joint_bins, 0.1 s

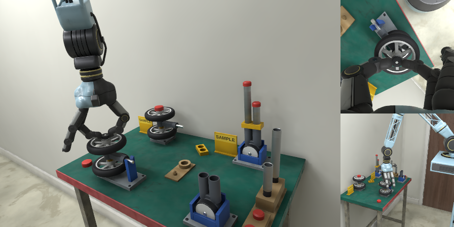R joints -14 43 8 122 -19 16 -101, 563 187 136, 1 0 -100, -76 65 0, 18, tips 0 -22 157, 30 107 170, 0 19 160, -30 107 170. Torso joints 667. Camera 163 -387 420, 74 58 -33, 59 -80 -11

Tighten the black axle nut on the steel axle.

126 128 124 128 144 128 150 5 128 128 128 128 126 129 128 128 128 128 125 129 128
